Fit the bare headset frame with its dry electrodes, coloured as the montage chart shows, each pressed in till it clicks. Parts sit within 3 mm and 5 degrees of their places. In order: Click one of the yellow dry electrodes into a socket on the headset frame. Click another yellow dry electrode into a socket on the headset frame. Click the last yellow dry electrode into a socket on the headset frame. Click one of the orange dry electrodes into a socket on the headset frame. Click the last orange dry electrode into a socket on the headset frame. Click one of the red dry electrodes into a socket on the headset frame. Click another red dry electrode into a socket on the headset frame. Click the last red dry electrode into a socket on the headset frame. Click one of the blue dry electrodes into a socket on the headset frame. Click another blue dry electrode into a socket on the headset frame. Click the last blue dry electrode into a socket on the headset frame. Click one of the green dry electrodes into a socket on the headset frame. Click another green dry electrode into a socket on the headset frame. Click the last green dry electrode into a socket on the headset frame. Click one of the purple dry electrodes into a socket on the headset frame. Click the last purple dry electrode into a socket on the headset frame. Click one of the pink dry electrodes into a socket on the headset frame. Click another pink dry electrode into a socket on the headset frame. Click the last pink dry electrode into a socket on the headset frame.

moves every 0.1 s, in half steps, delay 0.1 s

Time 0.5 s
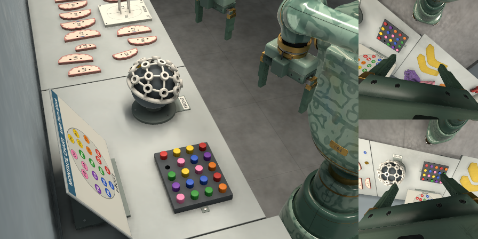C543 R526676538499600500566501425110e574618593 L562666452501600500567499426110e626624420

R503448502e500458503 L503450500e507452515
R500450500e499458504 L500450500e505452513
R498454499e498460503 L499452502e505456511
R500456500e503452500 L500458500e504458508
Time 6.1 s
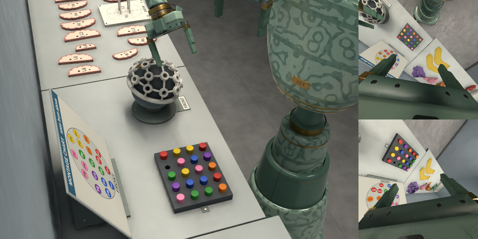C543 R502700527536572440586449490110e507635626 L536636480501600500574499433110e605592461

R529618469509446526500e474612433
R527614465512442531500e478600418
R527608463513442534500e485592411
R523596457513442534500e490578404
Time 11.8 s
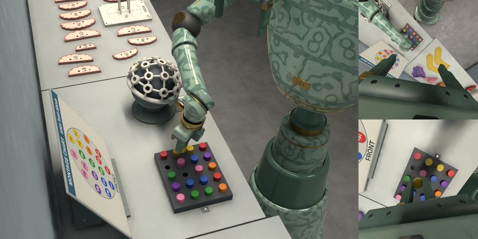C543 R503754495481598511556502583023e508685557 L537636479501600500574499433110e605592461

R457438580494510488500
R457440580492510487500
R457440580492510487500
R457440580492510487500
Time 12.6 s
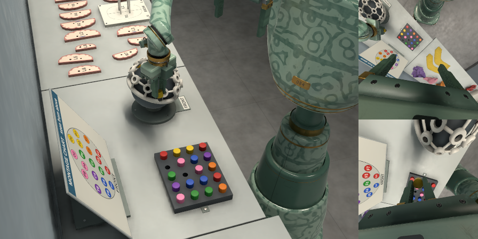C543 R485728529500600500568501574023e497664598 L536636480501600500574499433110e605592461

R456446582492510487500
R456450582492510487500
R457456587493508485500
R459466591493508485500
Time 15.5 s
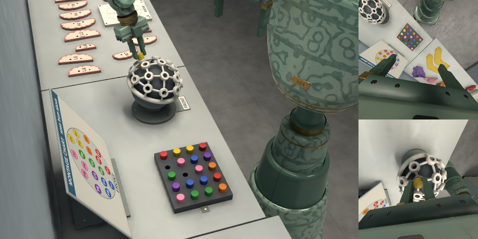C543 R468734583524596484578491562023e506643625 L537636480501600500574499433110e605592461

R514526488
R513522489
R507512493
R505504496
R504502498
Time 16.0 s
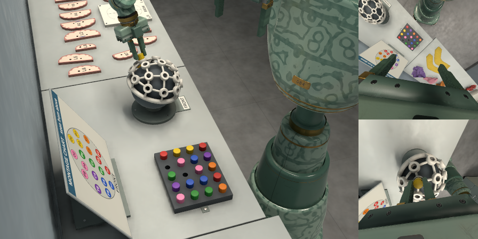C543 R468734583524596484578491562023e506643625 L537636480501600500574499433110e605592461

hold
hold
R502500497498498499510
R502498497498498499514
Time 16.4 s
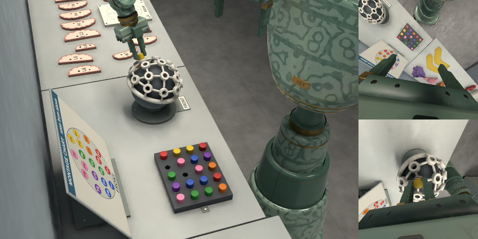C543 R468734583524596484578491562023e506643625 L537636480501600500574499433110e605592461

hold
R499494502
R490478510
R483458513
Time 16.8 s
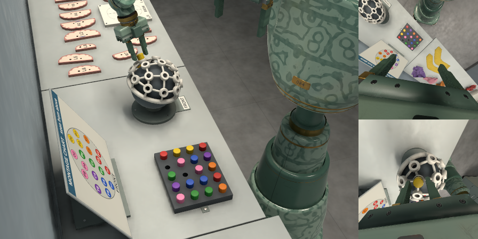C543 R468733582525595483578491562037e506643625 L536636480501600500574499433110e605592461

R488436499502498504500
R500426476504494508500
R518438447507488515500
R533460423508484520500
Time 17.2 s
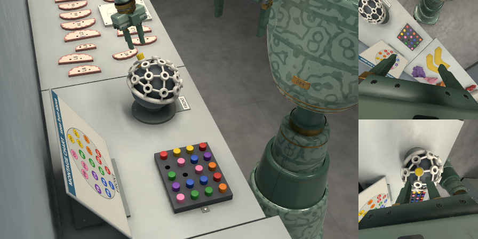C543 R466720580521597486576493565037e508637627 L536636480501600500574499433110e605592461

R542478414509484521500
R546490415509482521500
R548504416509482521500
R551516418509482521500
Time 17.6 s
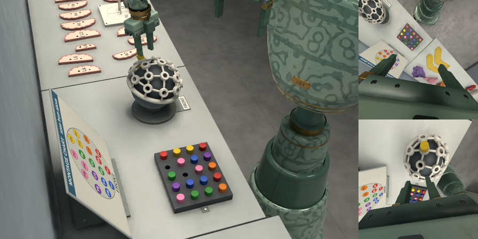C543 R475716562506600495567500574037e507639626 L536636480501600500574499433110e605592461

R551530421509482521500e472558453
R552544424511480523500
R551554428510478524500
R552564434511480523500
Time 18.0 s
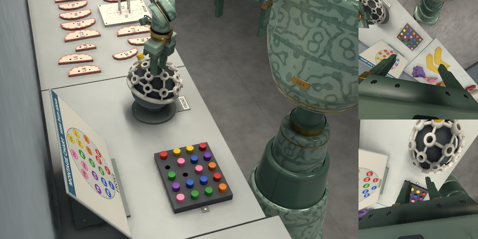C543 R486723544489599503556504583037e501651615 L536636480501600500574499433110e605592461

R551568438511480523500
R549570439511480523500
R547572440511478523500
R549574442512478521500
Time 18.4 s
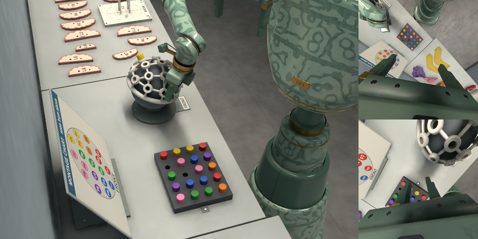C543 R497739531471596508542505591037e499669598 L536636480501600500574499433110e605592461

R548574443512480521500
R548574443512480521500
R547576445510484517500
R540576450506488512500
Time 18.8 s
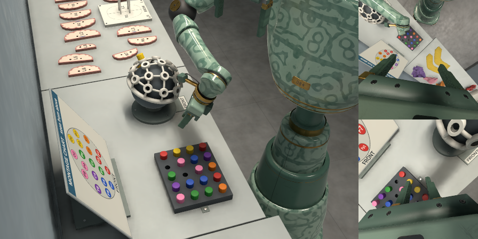C543 R507755518456589511527501596037e505686579 L536636480501600500574499433110e605592461

R527568470504492505500
R514558488502496501500
R504538498
R502520501
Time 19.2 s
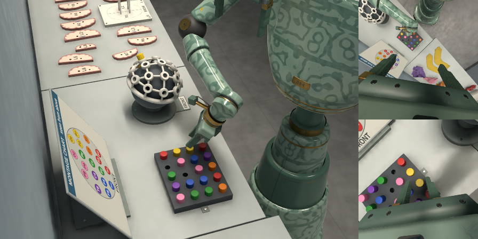C543 R512769511451587512522500597037e513695568 L537636479501600500574499433110e605592461

hold
hold
R499500502
hold
hold
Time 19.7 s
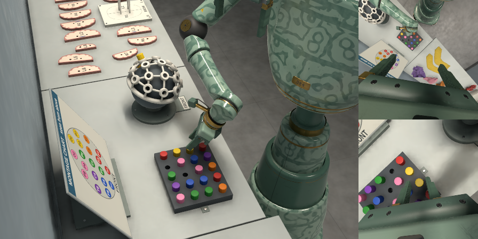C543 R512770512452587511522500598037e514695568 L537636480501600500574499433110e605592461

hold
R500518500
R499536502
R499536502
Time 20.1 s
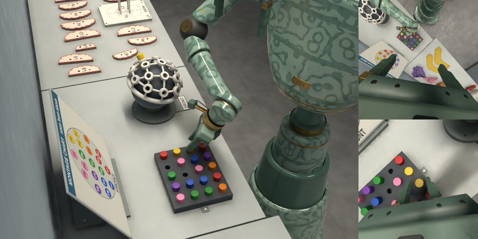C543 R512773512452587511522500597037e514696568 L537636480501600500574499433110e605592461

R500526500
R500512500
hold
hold
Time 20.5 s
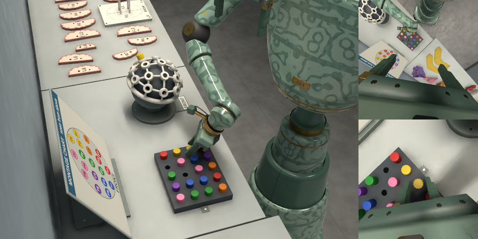C543 R512778512452587511522500598037e516697566 L536636480501600500574499433110e605592461

R500500500499500502475
hold
R502500501500500500500
hold
hold
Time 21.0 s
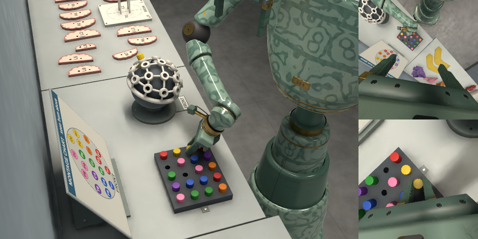C543 R512778512451587511522500597023e516697566 L536636480501600500574499433110e605592461

hold
R500476500
R500448500
R493420503500500497500e470472518
R481404509502500494500e460460525
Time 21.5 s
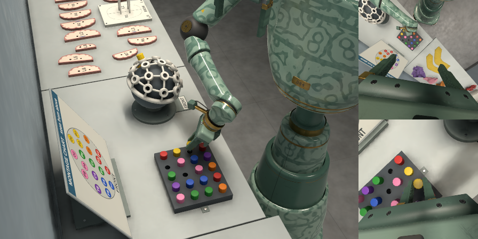C543 R512770512452587511522500598023e515696568 L536636480501600500574499433110e605592461

R458410521501502488500e451450541
R435426532500502483500
R424434537499500477500
R422436537499500474500
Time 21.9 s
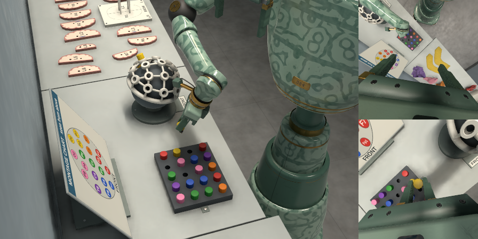C543 R501752517461591510522498597023e505686577 L536636479501600500574499433110e605592461

R423438539499500474500
R423438539499500474500
R422438537499500474500
R420440539499500474500
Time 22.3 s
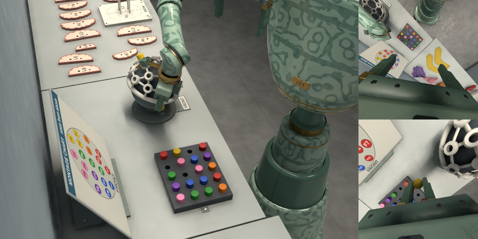C543 R484739525479597509521495598023e498672590 L537636480501600500574499433110e605592461

R420444543499500474500
R421450549497502476500
R424458559497502476500
R428466569499500474500
